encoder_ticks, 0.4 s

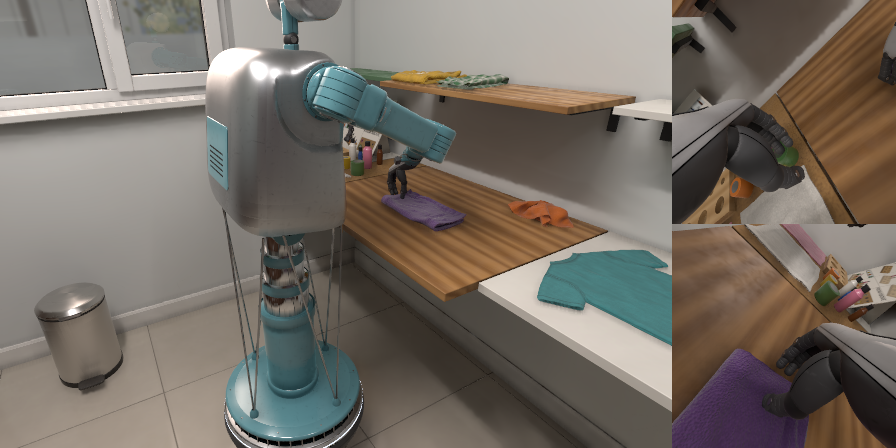R joints 70 3 -87 62 82 -50 -31, 481 89 810, -1 -8 -100, 9 99 -8, 39, tips 15 20 124, 21 74 125, 4 74 125. L joints 82 90 -87 134 51 -57 56, 411 353 963, 0 0 -100, -100 0 0, 29, tips 15 -25 124, 21 -69 125, 4 -69 125. Torso joints 312. Base. Camera -389 -1020 1328, 44 80 -41, 87 -50 -2
2847,2079,1060,2756,2981,1476,1692,39,15,20,124,21,74,125,4,74,125,2983,3070,1053,3574,2627,1397,2690,29,15,-25,124,21,-69,125,4,-69,125,312,0,0,2048

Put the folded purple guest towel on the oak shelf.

2832,2068,1060,2727,2981,1487,1671,39,15,20,124,21,74,125,4,74,125,2983,3070,1053,3573,2627,1397,2689,29,15,-24,124,21,-69,125,4,-69,125,312,0,0,2048
